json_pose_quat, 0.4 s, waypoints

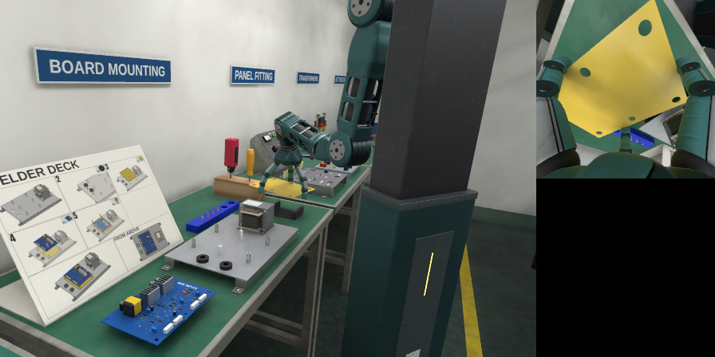R 421 -3 889, -2 2 -100, -74 67 3, 148, tips 0 -88 149, 71 41 152, -76 44 149. Base. Camera -623 646 1270, 84 -47 -27, -47 -88 6
{"arm": {"position": [0.421, -0.003, 0.889], "rotation": [0.007, 0.408, -0.913, -0.014], "gripper": 0.148, "thumb": [0.000, -0.088, 0.149], "index": [0.071, 0.041, 0.152], "middle": [-0.076, 0.044, 0.149]}, "base": [0.000, 0.000, 0.000]}

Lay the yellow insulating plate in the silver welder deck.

{"arm": {"position": [0.381, 0.045, 0.927], "rotation": [0.011, 0.434, -0.901, -0.019], "gripper": 0.141, "thumb": [-0.002, -0.078, 0.153], "index": [0.069, 0.039, 0.153], "middle": [-0.068, 0.032, 0.154]}}
